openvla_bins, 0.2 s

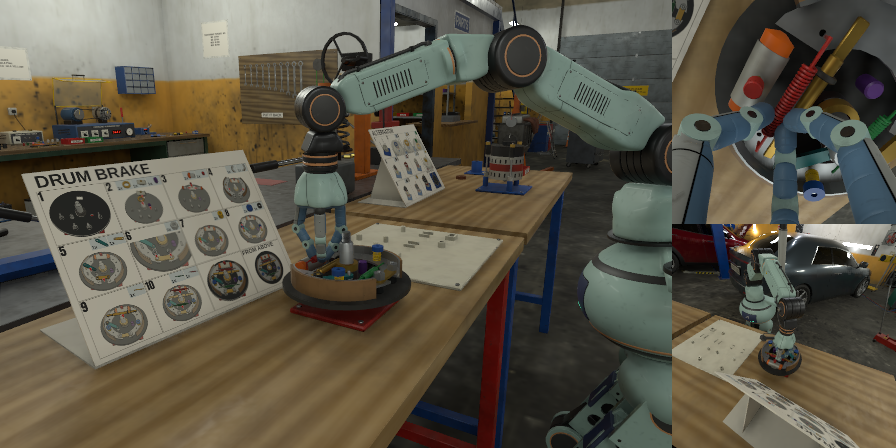R -26 52 847, 0 96 29, 86 14 -49, 5, tips 0 -17 147, 6 5 146, -5 5 146. Base. Camera 355, -1 -97 -25

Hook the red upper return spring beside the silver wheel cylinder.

128 129 130 122 128 130 0 128 128 128 128 128 128 128 128 128 128 128 128
